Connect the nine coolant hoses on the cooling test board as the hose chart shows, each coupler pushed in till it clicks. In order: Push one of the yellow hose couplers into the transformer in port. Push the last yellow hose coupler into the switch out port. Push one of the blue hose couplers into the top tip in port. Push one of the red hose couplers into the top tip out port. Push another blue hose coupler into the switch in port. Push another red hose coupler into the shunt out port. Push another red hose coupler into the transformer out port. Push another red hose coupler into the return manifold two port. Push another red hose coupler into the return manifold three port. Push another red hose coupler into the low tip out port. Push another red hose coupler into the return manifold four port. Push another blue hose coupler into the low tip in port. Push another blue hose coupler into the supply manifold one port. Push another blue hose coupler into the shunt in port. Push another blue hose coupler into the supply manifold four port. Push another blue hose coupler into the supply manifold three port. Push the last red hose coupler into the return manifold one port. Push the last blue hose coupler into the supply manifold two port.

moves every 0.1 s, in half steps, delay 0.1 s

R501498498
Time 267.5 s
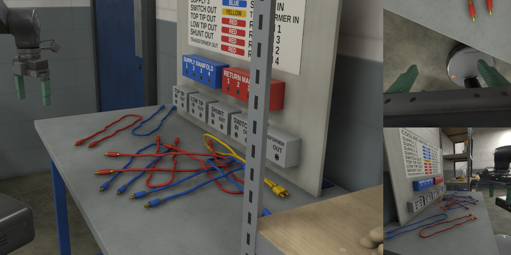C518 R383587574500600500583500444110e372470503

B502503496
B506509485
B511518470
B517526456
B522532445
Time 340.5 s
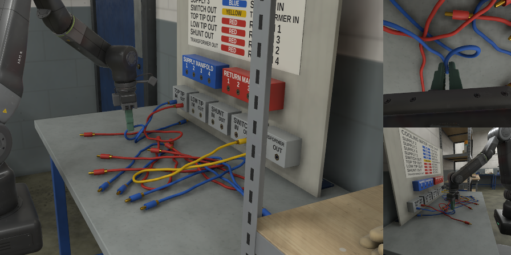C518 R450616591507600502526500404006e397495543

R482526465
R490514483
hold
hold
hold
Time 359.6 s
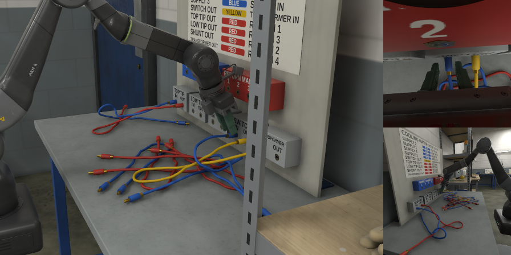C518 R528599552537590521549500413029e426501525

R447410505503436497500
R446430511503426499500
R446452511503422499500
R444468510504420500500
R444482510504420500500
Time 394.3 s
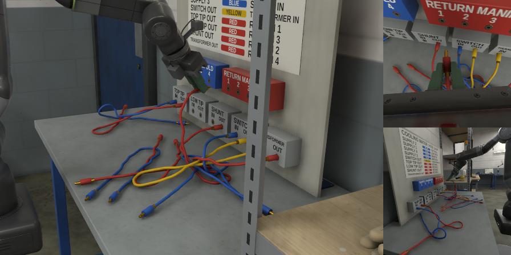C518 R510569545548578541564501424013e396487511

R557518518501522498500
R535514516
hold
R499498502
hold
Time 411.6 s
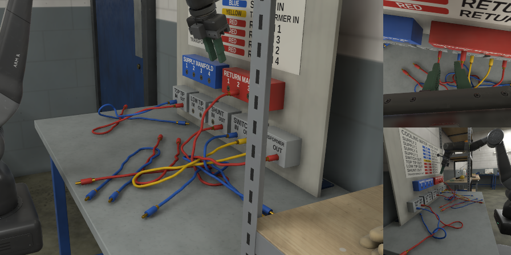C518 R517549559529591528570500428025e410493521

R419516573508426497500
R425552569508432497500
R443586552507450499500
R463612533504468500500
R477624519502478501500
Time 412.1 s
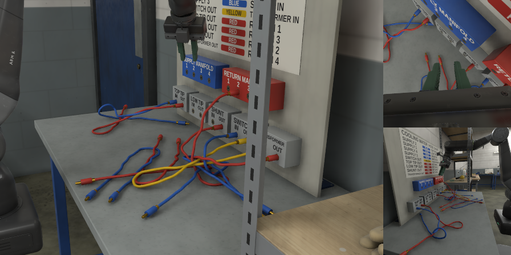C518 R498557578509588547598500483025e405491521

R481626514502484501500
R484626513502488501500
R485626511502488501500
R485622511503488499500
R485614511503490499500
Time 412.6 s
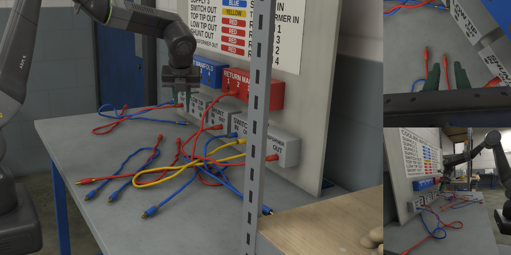C518 R493592583500587549600500499025e415496528

R489592511500494500500
R494564509500496500500
R496534505
hold
hold
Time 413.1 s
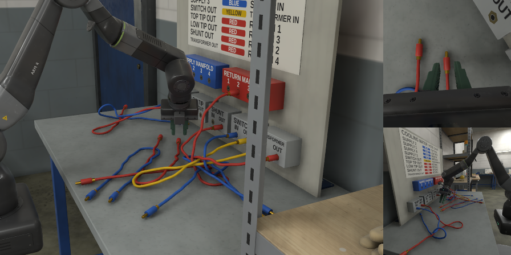C518 R491615586497587550600500505025e425503534

R498498499
hold
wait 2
R500498500
hold
hold
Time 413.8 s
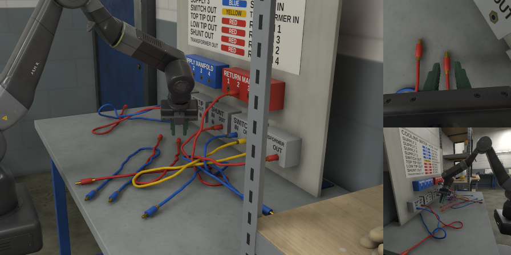C518 R491615586497587550600500505025e425503534

R497512503494504500500
R497526507487506499500
R497530507490504498500
R498528506
R497520503500502500500
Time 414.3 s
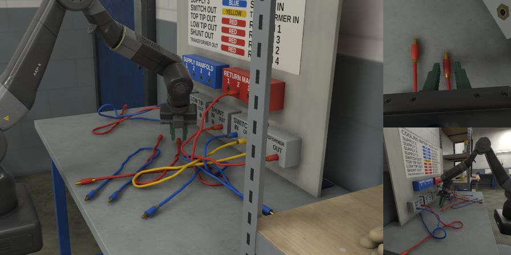C518 R491620588499590544600500502025e425504537

R497510501
R498502499
hold
hold
R500498500500500500475
hold
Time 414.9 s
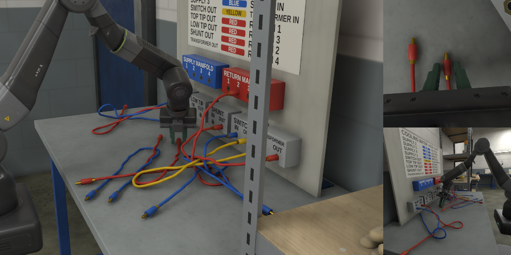C518 R490623588499590545600500501025e427506538

R498500499
hold
hold
hold
R499494497
R500474494
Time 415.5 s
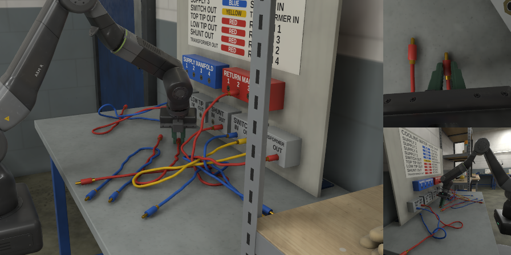C518 R490623588499590545600500501014e427506538

R503448488500502500500
R506420479500508500500
R510402470500514500500
R513392467500518500500
R516392465500520500500
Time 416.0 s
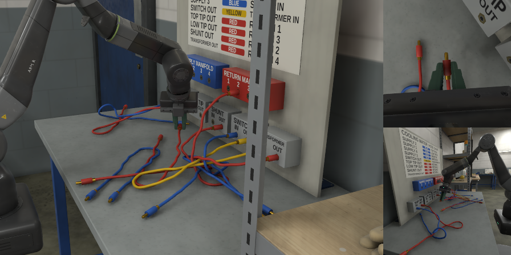C518 R492606584502589545600500495013e419499532

R519392464500520500500
R519392464500520500500
R517392464498520499500
R517392464500520500500
R519392462500522500500
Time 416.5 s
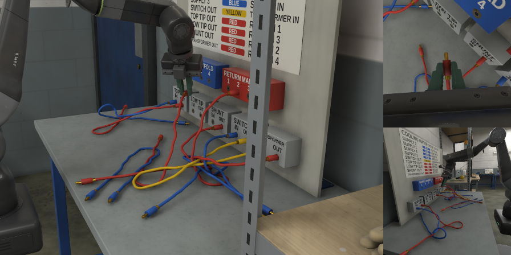C518 R497576574511590543597500476013e407492522

R521396457500524500500
R528410445500532500500
R536434430500540500500
R541484419500548500500
R544530412500552500500
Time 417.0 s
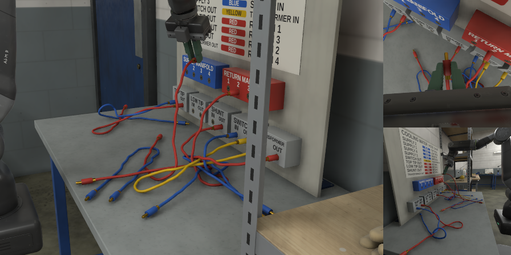C518 R505551559522589539586500449013e401489516

R545556414498550499500
R546568422498546499500
R554574440499542497500
R562570458499536497500
R557552486500522500500
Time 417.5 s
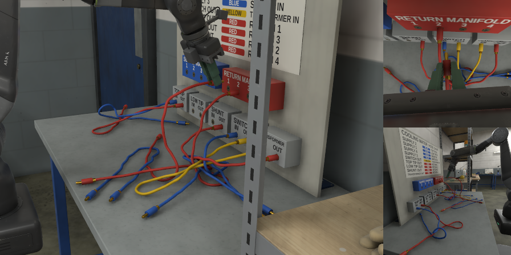C518 R518565538537589525555500416013e407491514

R545530507
R524512510
R505502504
hold
hold
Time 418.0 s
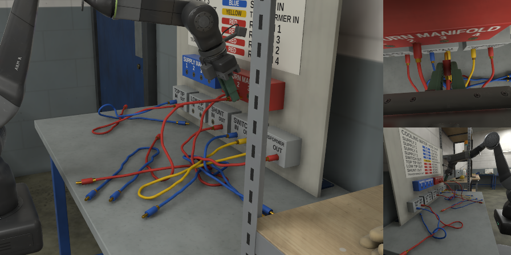C518 R529573537539589521546500411013e416495516

hold
hold
hold
R507498505499500502500
R515496510
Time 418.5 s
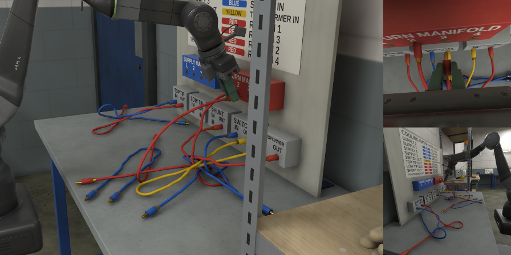C518 R529573537540589521547500411013e416495516

R516498513497500501500
R515498510
R521498513
R525498514
R528498516503500497500
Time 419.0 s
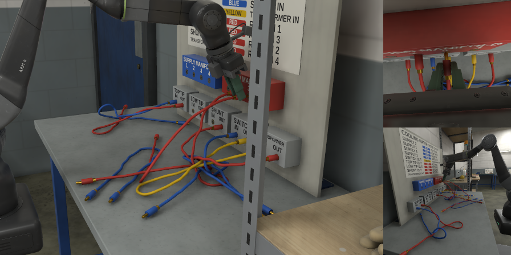C518 R534573540539590520546500411013e422498519

R528498516
R512498507
R496496499500500496500
R493496497498500499500
hold
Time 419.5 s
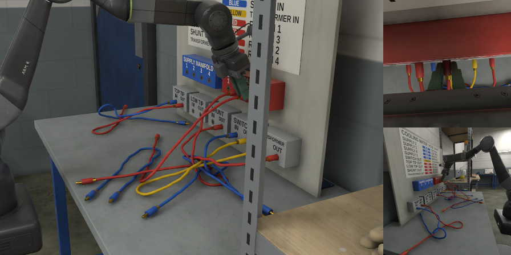C518 R537573541539590520546500411013e424499519

hold
R494496500500500500512
hold
hold
hold
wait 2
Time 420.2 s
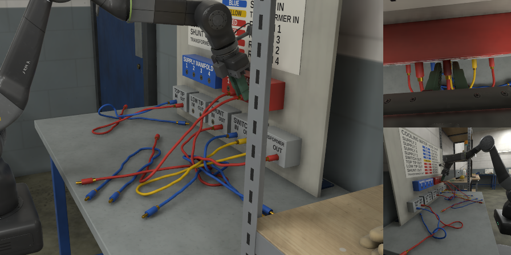C518 R536573541539590520546500411025e423499519

R496496499
R488478497
R477454497500498500500
R462426509500490500500
R449410525500480500500
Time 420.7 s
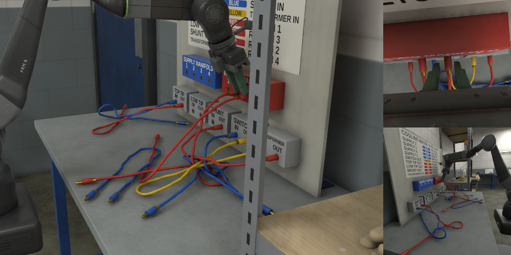C518 R534568541538590520547500412025e420497519

R437410544499472502500
R430420558499466504500
R420442571499460504500
R411464579497456501500
R407482582497454501500
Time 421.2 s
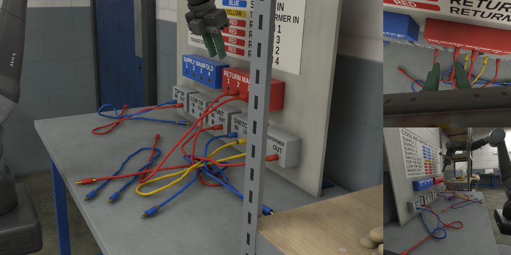C518 R516546554530591529570500428025e408491518

R407496583499452504500
R407508583499452504500
R408522580497454503500
R419550569497460501500
R435580556499468502500
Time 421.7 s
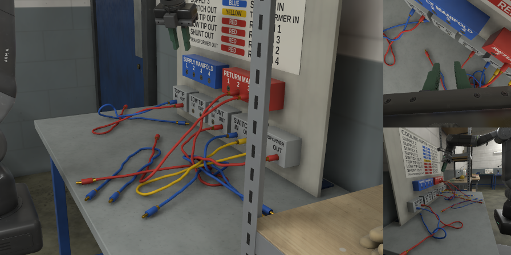C518 R491547577514592536594500466025e397489520

R454602540499476502500
R470614527500484500500
R475618520500488500500
R476618518500488500500
R477620519500488500500
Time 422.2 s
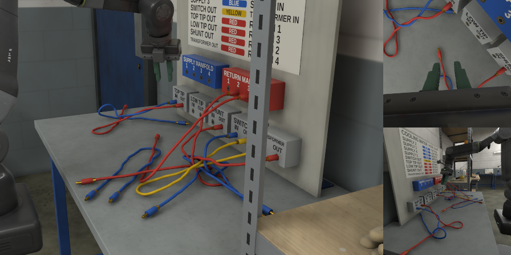C518 R479575588505593537599500486025e398490525

R478618517500490500500
R478612517500490500500
R481604516498492499500
R488582515498496499500
R493556508500498500500
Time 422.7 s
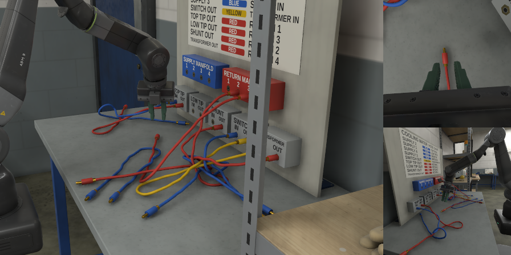C518 R474607594501593537600500497025e408496536

R497526503
hold
hold
hold
hold
R497512503503498499500
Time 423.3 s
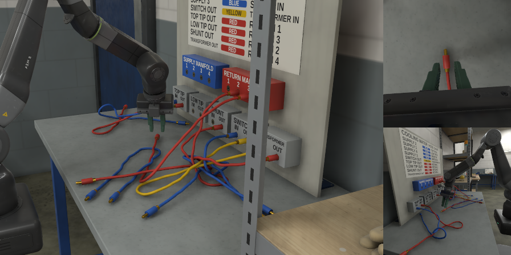C518 R473615595501593537600500498025e411498539

R497526507504498500500
R497530507
R498526506
R499516504
R497510501
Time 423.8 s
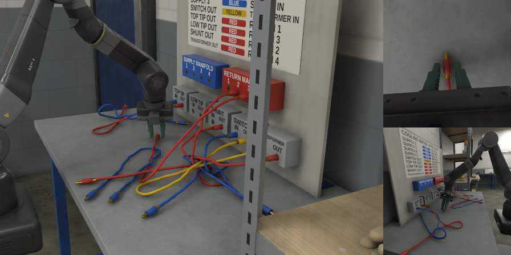C518 R473622597501592538600500498025e414501542

hold
hold
R500498500
hold
R499498497500500500475
R499498497
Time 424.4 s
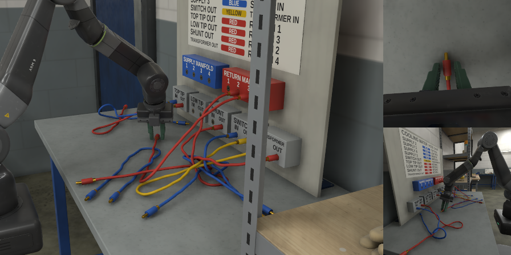C518 R472623597500592538600500498025e415501543

hold
hold
hold
hold
R498496499
R498476495
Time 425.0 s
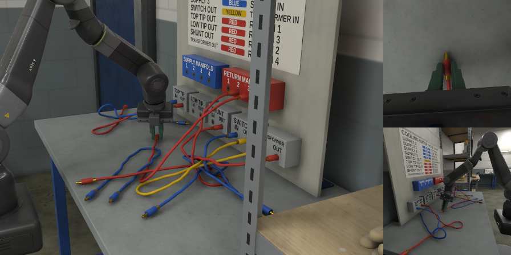C518 R472623597500592538600500498013e415501543

R498452488502506501500
R493426480503520499500
R490408477503534499500
R487398473503548499500
R488406470503558499500
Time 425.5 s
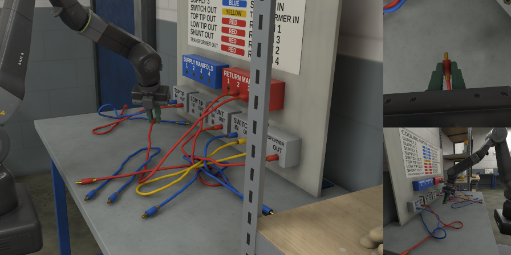C518 R471605593509592539598500479013e405494534

R503438475503566499500
R523476485504570500500
R555512502503570497500
R577534518503566497500
R588544528503552497500
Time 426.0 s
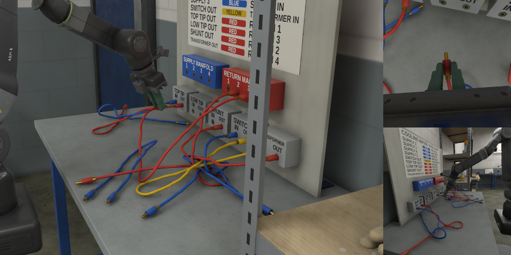C518 R478596590532590528566500425013e395490529

R585540530501538496500
R567530527501522498500
R546520520
R522508509
R506500502
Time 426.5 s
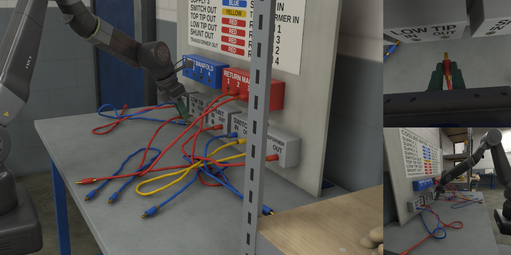C518 R497605597539590520546500411013e410499543

hold
hold
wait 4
R509498504
R520498508
R524498510
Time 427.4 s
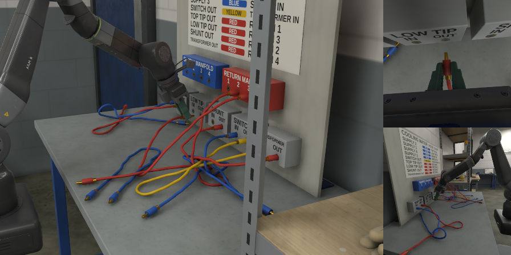C518 R498605597540589521547500412013e411500544

R520498508
R523498511
R527498513501502498500
R528498516501502496500
R528498516504500495500
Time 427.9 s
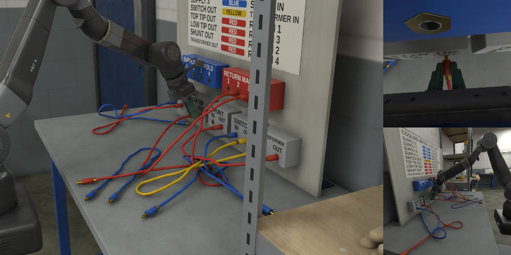C518 R504605600539590520546500411013e415503547

R514498508
R498498499501500498500
R495496496
hold
hold
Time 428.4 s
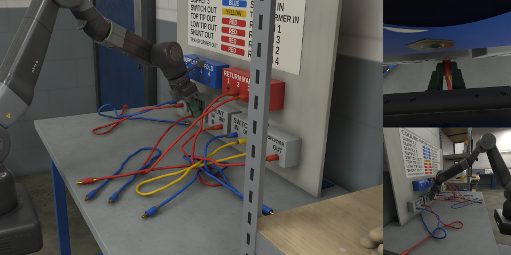C518 R505605601540589520546500411013e416503547

R497496497500500500521
hold
hold
hold
hold
hold
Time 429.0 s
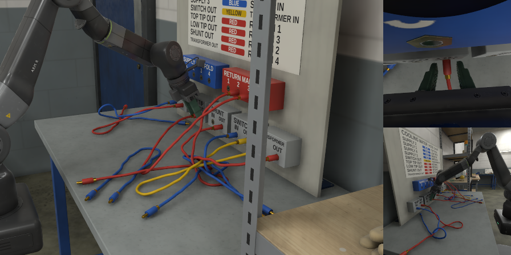C518 R505605601540589520546500411034e416503547

R498496499
R490478494502498501500
R480452486502494501500
R471424471500484500500
R462404459500474500500
R461394452500464500500
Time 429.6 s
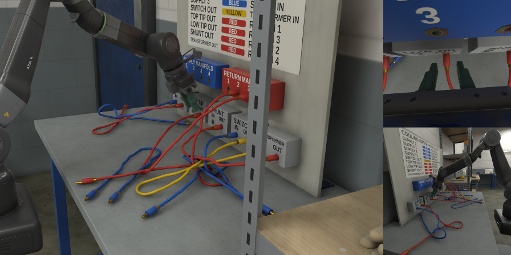C518 R501595598538589523552500414034e410498541

R461394446500456500500
R458400438500448500500
R453410430500438500500
R452434425497430501500
R454456421497424501500
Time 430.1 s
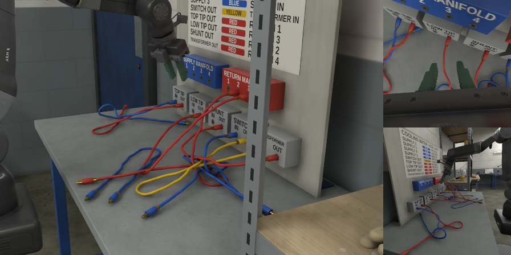C518 R490568582525589538584500446034e395488521

R456476422499422502500
R456490422500424500500
R456498422500424500500
R456500420499422502500
R456502420499422502500
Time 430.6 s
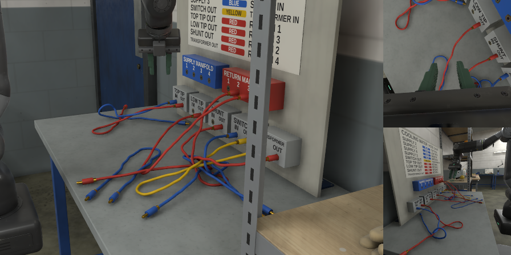C518 R477561561494589545599499515034e392487513

R456508422499424502500
R451520418499424502500
R445536416497424501500
R441560421497432501500
R440580429497444501500
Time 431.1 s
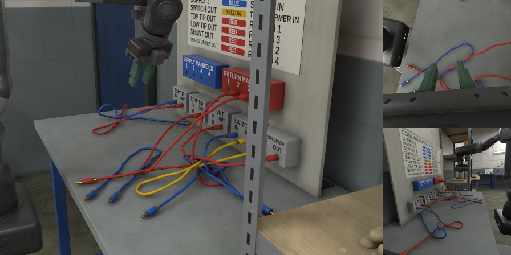C518 R464565539466589529564499577034e395487511

R442594436497456501500
R443600443500464500500
R445602448500468500500
R447602449498468499500
R448600451498470499500
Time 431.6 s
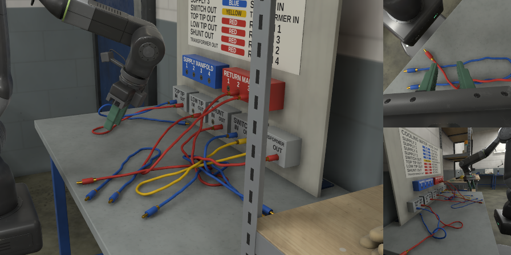C518 R448591522456589513527499596034e397487510

R454592458498476499500
R466574471498484499500
R479552483498492499500
R490526494
hold
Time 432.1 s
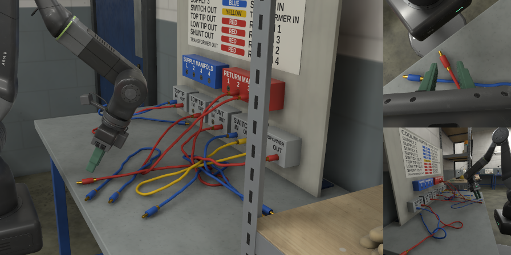C518 R437614512454589503507500600034e405490512

hold
R500500500
R498502499501498498500
R492512499500498496500
R487524501500500494500
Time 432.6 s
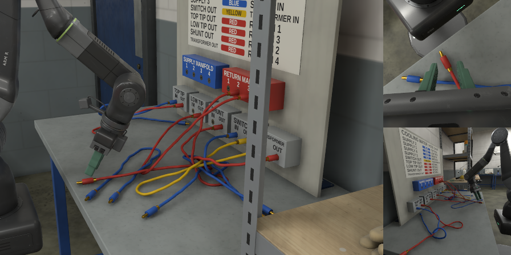C518 R437615512455589503507500600034e406490512

R486530499500500496500
R490528498
R494520500
R496512499
hold
